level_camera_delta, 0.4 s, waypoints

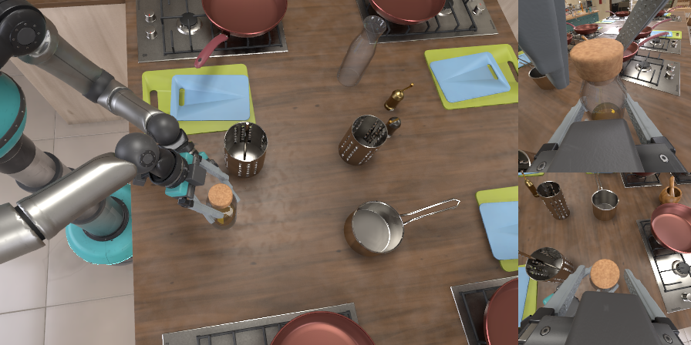R -32 744 225, 58 82 -6, -10 0 -100, 74. L -28 835 221, 59 47 -66, -75 0 -67, 68. Camera 1014, 7 93 35, 100 -7 0

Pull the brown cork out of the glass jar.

R500499500500500500460 L500499500500500500490
